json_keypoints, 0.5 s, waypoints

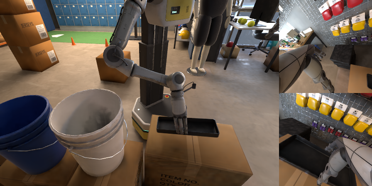R 527 -292 677, 19 18 -97, 70 -72 0, 95, tips 9 -8 134, 25 103 137, 6 102 136, -11 103 132. L 680 -52 1096, 0 0 -100, -100 0 0, 104, tips 9 10 133, 25 -112 135, 6 -113 135, -11 -113 131. Camera 808 -735 1231, -68 43 -59, 54 84 -2
{"right": {"points": [504.4, -312.8, 793.1, 486.5, -250.5, 676.8, 566.8, -332.9, 677.3], "thumb": [9.0, -8.3, 133.5], "index": [25.0, 103.3, 137.4], "middle": [6.5, 102.5, 136.1], "ring": [-10.7, 102.8, 132.0]}, "left": {"points": [680.5, -52.1, 1216.1, 618.4, -51.8, 1096.2, 742.1, -51.8, 1096.0], "thumb": [8.8, 9.9, 133.1], "index": [24.9, -112.5, 134.8], "middle": [6.5, -112.5, 135.3], "ring": [-11.4, -113.2, 131.3]}}

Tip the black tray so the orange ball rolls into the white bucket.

{"right": {"points": [508.7, -300.5, 727.1, 484.1, -254.3, 608.2, 554.1, -325.0, 607.9], "thumb": [3.0, 29.7, 135.5], "index": [24.0, 91.4, 139.3], "middle": [6.1, 90.5, 135.7], "ring": [-10.5, 96.7, 132.7]}, "left": {"points": [680.3, -52.0, 1216.2, 618.3, -51.8, 1096.2, 742.0, -51.8, 1096.1]}}
